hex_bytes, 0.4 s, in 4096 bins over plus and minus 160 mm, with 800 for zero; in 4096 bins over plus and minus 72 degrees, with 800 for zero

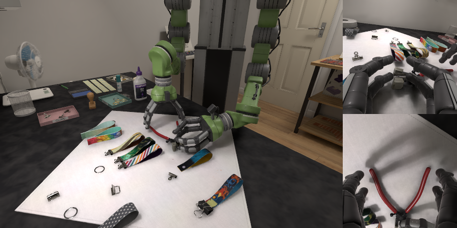R -27 380 682, 1 100 -3, 95 0 32, 126, tips 18 -73 146, 18 73 147, -18 73 147, -18 -73 147. L 26 369 540, -93 24 -27, -31 -15 94, 21, tips 18 18 146, 18 -19 146, -18 -20 146, -18 20 146. Base. Camera 414, 0 46 89, 100 0 0

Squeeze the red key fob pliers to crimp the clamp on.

8008008008008008000008008008008008008008008008008008008007F1805800800800800D4F800800800800800800800800800800800800800800800
